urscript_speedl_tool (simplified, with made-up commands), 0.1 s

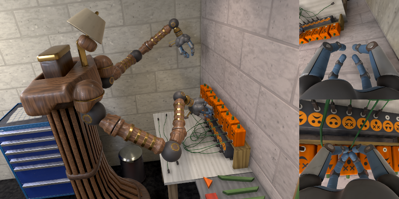R 351 797 1304, 77 61 18, 27 -56 78, 6, tips 0 -16 176, 20 7 179, 3 9 173, -11 -2 173. L 289 488 1762, 42 90 -8, -50 31 81, 34, tips 0 27 179, 27 0 178, 0 -27 179, -27 0 179. Base. Camera 986, -5 44 89, 99 10 0

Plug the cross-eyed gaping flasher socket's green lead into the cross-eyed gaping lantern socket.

right: speedl(in_tool([0.008, 0.002, -0.006, 0.09, -0.08, 0.09]), a=5)
right: rq_move(239)
right: set_thumb([0.000, -0.013, 0.004])
right: set_index([0.012, 0.000, -0.001])
right: set_middle([0.000, 0.012, 0.004])
right: set_ring([0.000, 0.000, 0.000])
left: speedl(in_tool([0.000, 0.000, 0.000, 0.00, 0.00, 0.00]), a=5)
left: rq_move(210)
left: set_thumb([0.000, 0.000, 0.000])
left: set_index([0.000, 0.000, 0.000])
left: set_middle([0.000, 0.000, 0.000])
left: set_ring([0.000, 0.000, 0.000])
set_base([0.000, 0.000, 0.00])
